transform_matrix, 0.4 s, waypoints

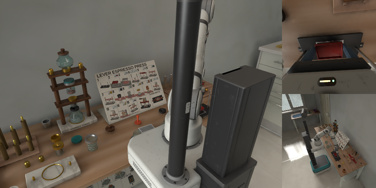R 331 -347 45, 0 0 -100, 1 -100 0, 92. Base. Camera -424 483 717, 75 -46 -47, -53 -85 -2
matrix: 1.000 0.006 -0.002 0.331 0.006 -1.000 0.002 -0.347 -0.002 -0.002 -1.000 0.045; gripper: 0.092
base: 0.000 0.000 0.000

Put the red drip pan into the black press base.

matrix: 1.000 -0.003 0.015 0.325 -0.003 -1.000 -0.002 -0.350 0.015 0.002 -1.000 0.029; gripper: 0.086
